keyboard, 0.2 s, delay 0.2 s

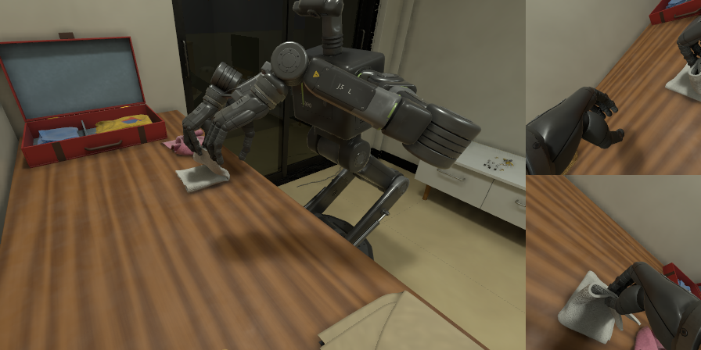R -187 369 780, -2 100 -1, -84 -2 -54, 2, tips 16 36 126, 23 52 126, 4 52 126, -12 47 122, -28 49 110. L -70 277 562, -10 99 -2, 97 10 21, 34, tips 15 -22 124, 21 -71 126, 4 -71 125, -13 -72 122, -28 -74 109. Base. Camera 471, 0 51 86, 100 0 0

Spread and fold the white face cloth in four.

R> a5 f4 s2 i2 l4 x2 L> x1
